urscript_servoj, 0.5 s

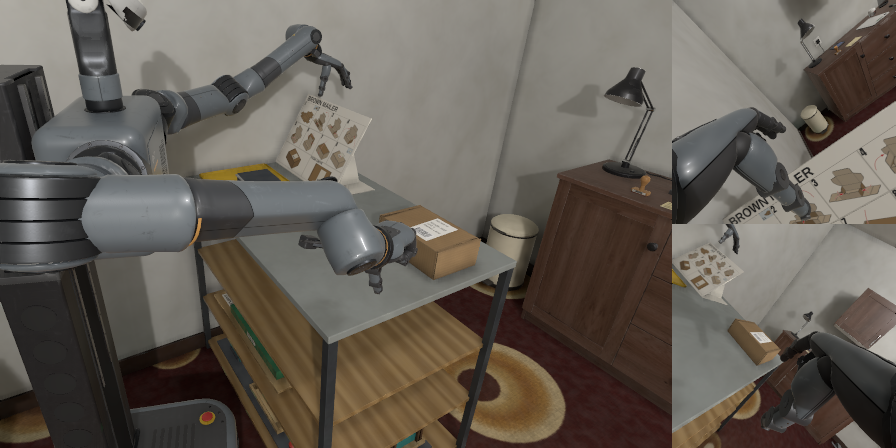R joints 34 111 -38 126 143 -17 -43, 534 -260 1016, 31 29 -90, 66 62 43, 53, tips 17 -1 124, 28 94 125, 6 44 75, -13 40 67. L joints 62 65 -2 43 46 -73 -7, 648 689 1145, 17 7 -98, -93 -33 -18, 96, tips 16 13 122, 29 -104 124, 6 -107 125, -18 -107 121. Torso joints 619. Base. Camera 262 -894 1447, 23 86 -46, 97 -23 5
servoj([0.5875, 1.9341, -0.6654, 2.1974, 2.5029, -0.3010, -0.7585]) # right
rq_move(113) # right
set_thumb([0.017, -0.001, 0.124]) # right
set_index([0.028, 0.094, 0.125]) # right
set_middle([0.006, 0.044, 0.075]) # right
set_ring([-0.013, 0.040, 0.067]) # right
servoj([1.0829, 1.1334, -0.0353, 0.7422, 0.8010, -1.2656, -0.1285]) # left
rq_move(0) # left
set_thumb([0.016, 0.013, 0.122]) # left
set_index([0.029, -0.104, 0.124]) # left
set_middle([0.006, -0.107, 0.125]) # left
set_ring([-0.018, -0.107, 0.121]) # left
set_torso([0.619])
set_base([0.000, 0.000, 0.0000])

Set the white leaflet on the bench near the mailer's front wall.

servoj([0.5874, 1.9340, -0.6656, 2.1967, 2.5045, -0.3014, -0.7602]) # right
rq_move(112) # right
servoj([1.0790, 1.1139, -0.0489, 0.6993, 0.8002, -1.2398, -0.1437]) # left
rq_move(51) # left
set_thumb([0.016, -0.002, 0.123]) # left
set_index([0.028, -0.093, 0.125]) # left
set_middle([0.006, -0.095, 0.125]) # left
set_ring([-0.017, -0.094, 0.121]) # left
